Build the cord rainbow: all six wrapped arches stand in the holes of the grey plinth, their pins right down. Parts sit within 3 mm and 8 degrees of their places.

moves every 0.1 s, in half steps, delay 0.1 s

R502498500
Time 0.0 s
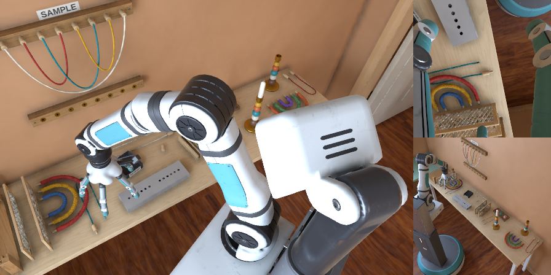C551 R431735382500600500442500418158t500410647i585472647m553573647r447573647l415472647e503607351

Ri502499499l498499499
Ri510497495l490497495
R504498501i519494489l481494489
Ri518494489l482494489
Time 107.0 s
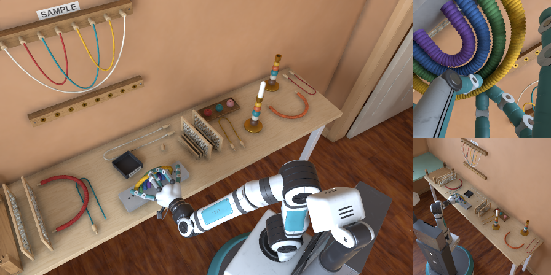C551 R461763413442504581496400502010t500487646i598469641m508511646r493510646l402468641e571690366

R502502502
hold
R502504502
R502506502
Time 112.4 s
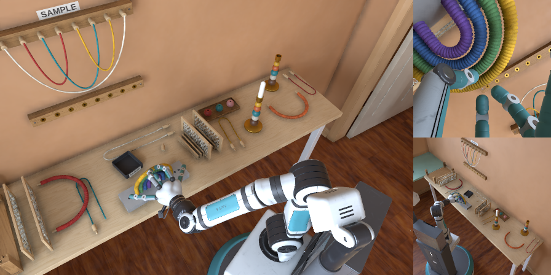C551 R462760411441512580491401507025t500479646i612463629m512516647r488517646l387463629e579689366

R531478476499504504500t500501500m499499500
R535466501493516509500t500502499i500500501m499498499r500499500l501500501
R535456532490526516500t500504498i497501503m497497498r502497499l505502504
R533456550488530518500t500499500i501500500m499500500r499501500l500501500
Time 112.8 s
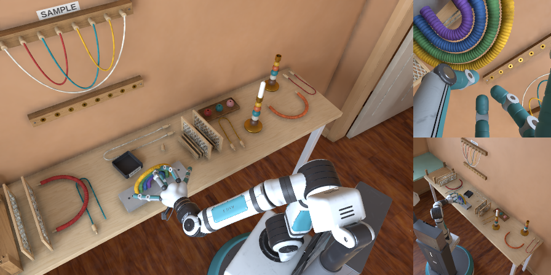C551 R470752413452512587500401513021t500482645i611464630m511515646r489515646l390464631e585690367

R532460558488532518500t500502499i499500501m499498499r501499499l501500501
R533464560488534518500t500502499i495502504m499498499r501499499l504501503
R535466560488534518500t500503499i494502505l506502505
R537468560490532518500i494502505l506502505
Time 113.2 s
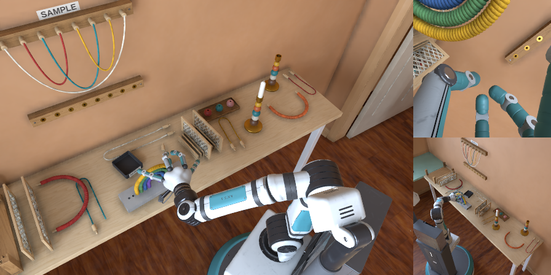C551 R477745424470515594515403520018t500483645i608465633m510513645r489515645l393465634e586690366

R539468561490532518500i494502505l506502505
R541466563491532519500i494502505l506502504
R541464563489532520500i494502504
R545464562489532520500i497501502l503501502
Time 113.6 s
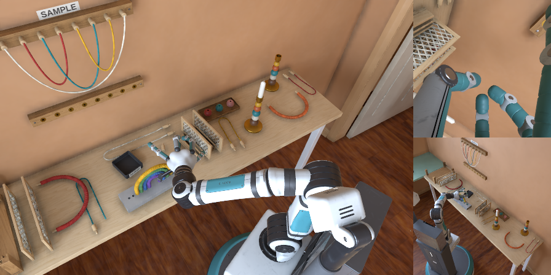C551 R486738438491520598534408522017t500484644i601467639m510513645r490515645l399467639e586690366

R549464562491532519500l503501502
R553462563491530519500i498501501
R555460563491530519500
R559458564491530519500
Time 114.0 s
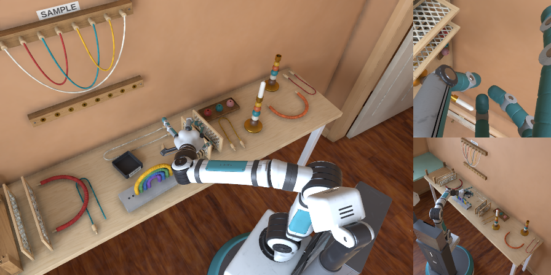C551 R497730452510528596552417519017t500484644i598468640m510513645r490515645l402468640e586690365

R563458564491530521500
R569456563491530521500
R573456562491530521500
R578458564491530523500
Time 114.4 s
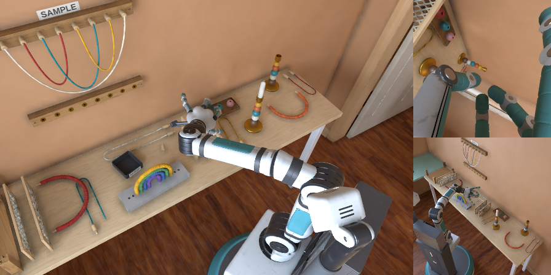C551 R512721466526538589568427511017t500484644i598469641m510513645r490514645l402468641e586690364

R581462561491528523500
R587464559493528523500
R591466556493528523500
R594472554493528523500
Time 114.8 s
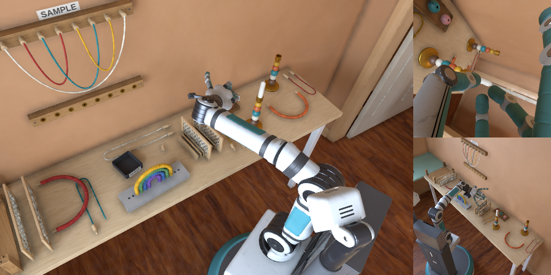C551 R531714479536549579581441499017t500484644i598469641m510513645r490514645l402468641e584690363

R596476551495526525500
R597480547495526525500
R601486544493526525500
R601494544493526525500
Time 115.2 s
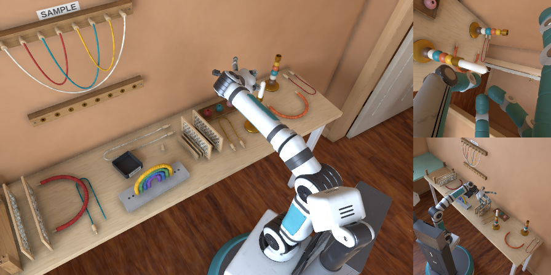C551 R552710490540561568589458485017t500484644i598469641m509513645r490514645l402468641e582690364

R603500542495526525500
R603508542495528525500
R601514541495528525500
R597524541493526525500
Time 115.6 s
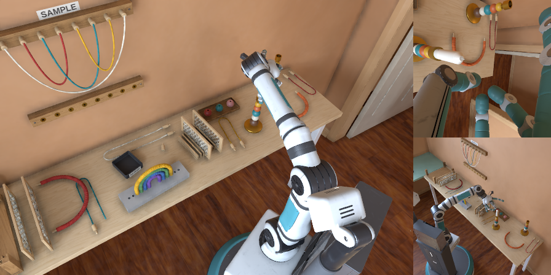C551 R574712499540572557591474468017t500484644i598469641m509513645r490514645l402468641e580690369

R595532541494526527500
R591542542493526525500
R587552542491526525500
R580562541491524525500
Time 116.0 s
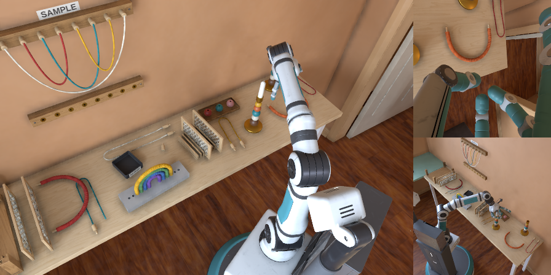C551 R594722508535583544587490451017t500484644i598469641m509513645r490515645l402468641e579691381

R574570540489524524500
R568576537489522524500
R564582536487522524500
R559586530487522522500
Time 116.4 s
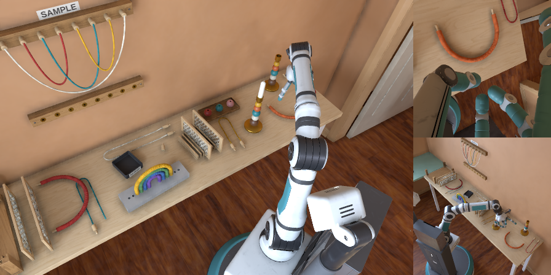C551 R609739517525592531578500437017t500484644i598469641m509513645r490514645l402468641e584695397

R553590529487520522500
R548592524487518522500
R545594520489518522500
R541594517489518520500
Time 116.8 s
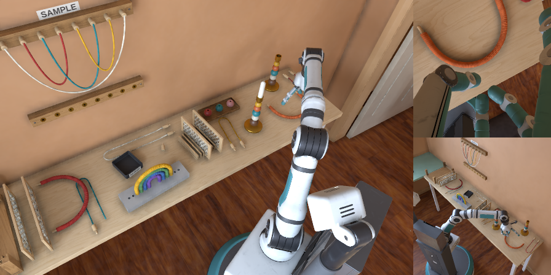C551 R620762523511598517565506425017t500484644i598469641m509513645r490515645l402468641e590703412

R536592513488516518500
R525580507490512516500
R517562504493508511500
R508540501497506506500
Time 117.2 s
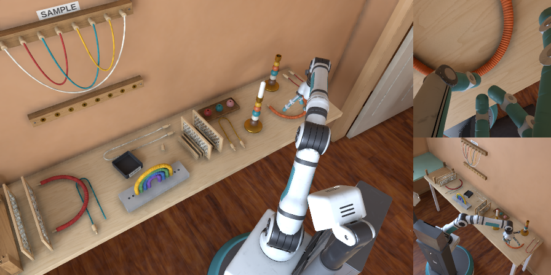C551 R625778525502600509559506419017t500484644i598469641m509513645r490515645l402468641e596710421

R504524499
R502508498500500500500
hold
hold
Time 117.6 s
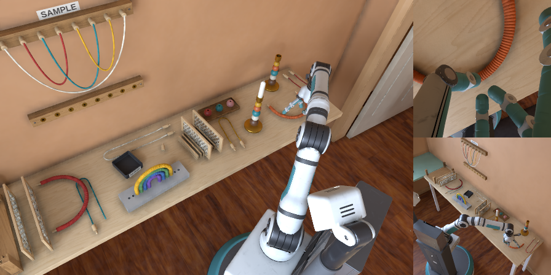C551 R626781525501600509557507418017t500484644i598469641m509513645r490515645l402468641e597711422

hold
R497498496
hold
R497496496
hold
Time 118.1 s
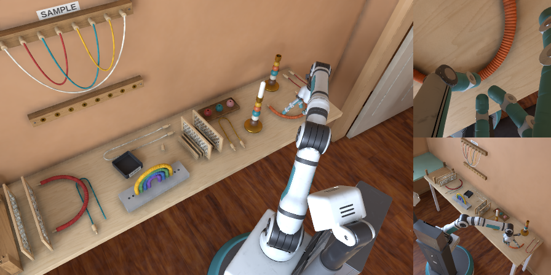C551 R625781524501600509558507418017t500484644i598469641m509513645r490515645l402468641e596711421

hold
hold
R502516498492500501500i499500500r500499500
R504532497488500504500i499500501m499499500l501500501
R502538498490500503500t500501500i499500501l502500501
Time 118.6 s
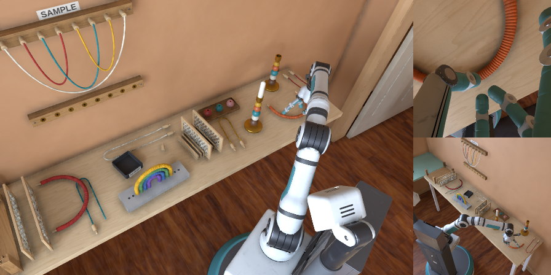C551 R626784524500600505558504418017t500484644i597469641m509513645r490514645l402468641e597713424

R500532498494500501500i499500501r501499500
R498526498t500496502i516495488m502503502r498503502l484495488
R500520498t500497502i512496491r499502502l487496491
R500514498i511496491l488496490
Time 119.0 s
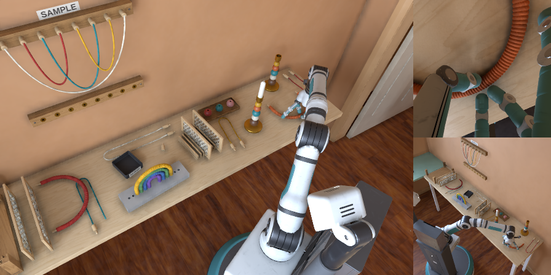C551 R626790524499600501558501418019t500482645i604466636m510513646r489515646l396466636e598715426

R500510498i506498495l494498495
R500508498t500501500m499499500r501499500
Rt500505500m497497500r503497500
R500508500
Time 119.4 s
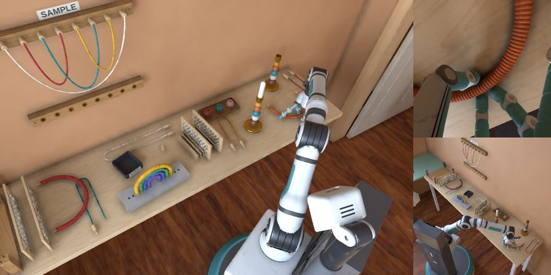C551 R626792524500600501558501418020t500482646i613463629m510514646r489515646l387463629e598715426

Rt500505500m497497500r503497500
Rt500499500m501500500r502497500
Rt500502499m500499500r500499500
Rt500505497i497501503m498496498r502497498l503501503
Rt500506497i494502505l506502505
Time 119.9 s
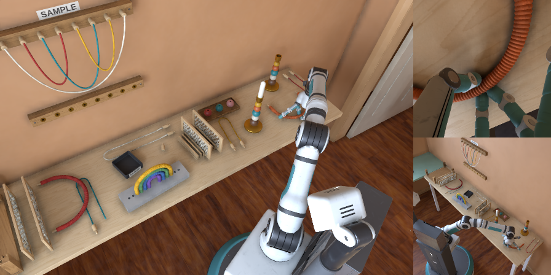C551 R626792524500600501557501418014t500485647i613463629m508512646r491512646l387463629e598715426

Ri494502505l506502505
Ri494502505l506502505
R498506498i494502505l506502505
R498498498i494502505l506502505
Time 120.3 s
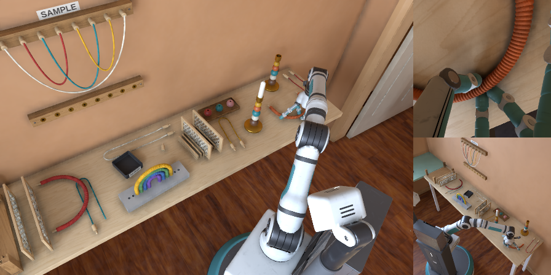C551 R626792524500600501557501418013t500486646i605466636m508512646r492512646l395466636e598715426

R498488498i495502504l506502504
R498468498502500500500
R500450498506500499500i499500500
R500446498510500499500l503501502
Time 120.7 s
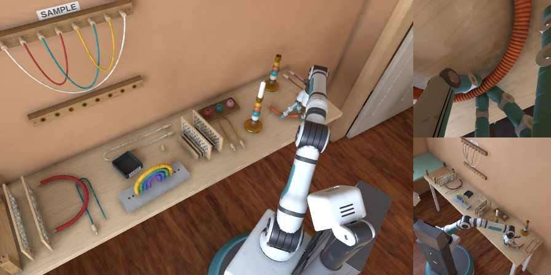C551 R626786524500600503558503418012t500486646i600467640m508511646r492512646l401468640e597714425

R499454496512500496500i499500500l504501502
R499472496508500497500i497501502
R500490498504500499500i496502503r501498499l502501501
hold
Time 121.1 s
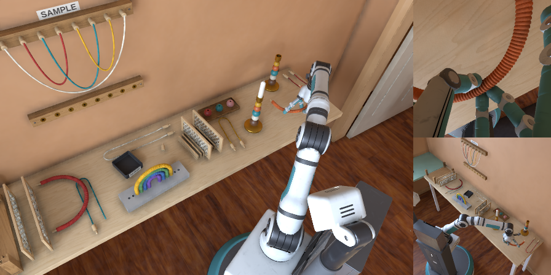C551 R626780524501600509558506418012t500486646i598468641m508511646r492512646l405469642e596710421

hold
R494478503504498499500
R489458508508496499500i500500499
R480436515516494498500
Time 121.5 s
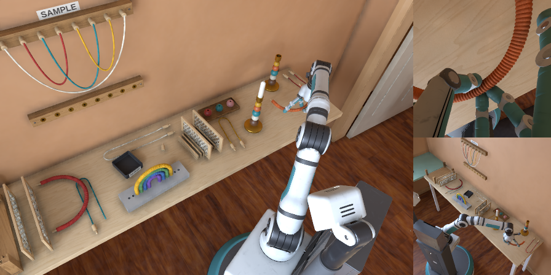C551 R624774526502599513559510420012t500486646i596469642m508511646r492512646l405469642e596709420

R471424522522490497500i499500500
R463414527528486496500
R459414528532486496500
R453414525532486496500
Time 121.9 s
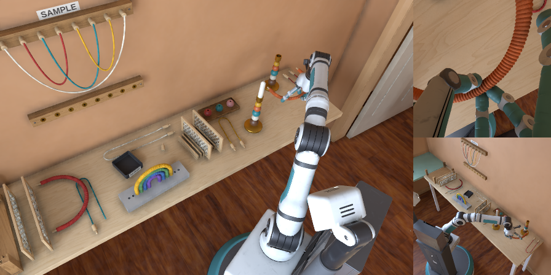C551 R617758532502595531566522428012t500486646i595469642m508511646r492512646l405469642e592704413

R451414523531484494500
R448418521531482494500
R448422517531482494500
R445424514532484496500
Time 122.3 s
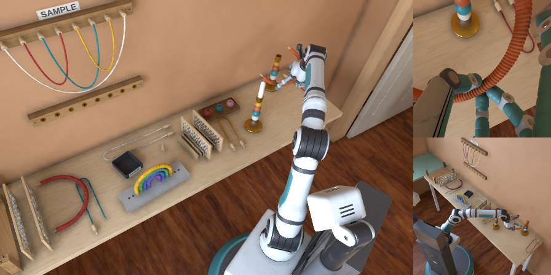C551 R606740537501585553576534444012t500486646i595469642m508511646r492512646l405469642e587698405

R443428512532484496500
R443434510531484494500
R440438506531482492500
R438442503531482492500
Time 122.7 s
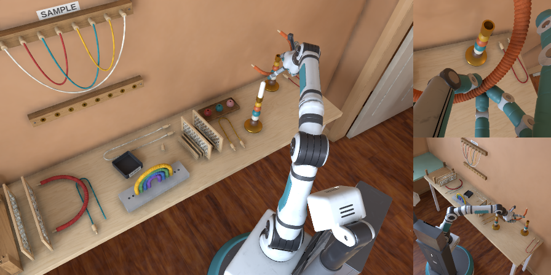C551 R593725540497570571583541463012t500486646i595469642m508511646r492512646l405469642e584694395

R437448501531484492500
R437454499531484492500
R437460495531484490500
R434464491531484490500
